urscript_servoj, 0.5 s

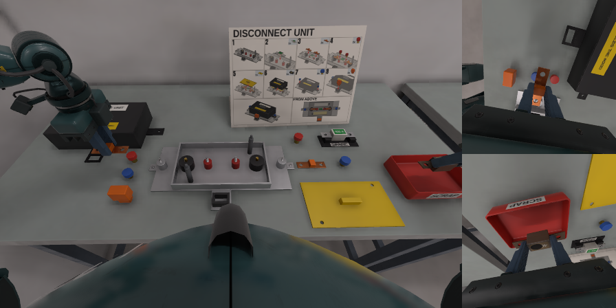R joints 112 103 -114 107 -97 66 3, 391 -527 89, 41 0 -91, -5 100 -2, 43. L joints 107 64 -108 112 -84 85 -43, 419 295 115, 0 0 -100, 100 1 0, 21. Torso joints 401. Base. Head 0 50. Camera 106 0 458, 64 0 -77, 0 -100 0
servoj([1.9629, 1.7952, -1.9878, 1.8689, -1.6996, 1.1471, 0.0452]) # right
rq_move(155) # right
servoj([1.8615, 1.1136, -1.8819, 1.9498, -1.4697, 1.4797, -0.7523]) # left
rq_move(207) # left
set_torso([0.401])
set_base([0.000, 0.000, 0.0000])
set_head([-0.0009, 0.8730])

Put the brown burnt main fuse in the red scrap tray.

servoj([1.9580, 1.8160, -1.9861, 1.8450, -1.6803, 1.1157, 0.0205]) # right
rq_move(177) # right
servoj([1.8601, 1.1136, -1.8829, 1.9504, -1.4716, 1.4779, -0.7518]) # left
rq_move(227) # left
set_base([0.000, 0.000, 0.0001])
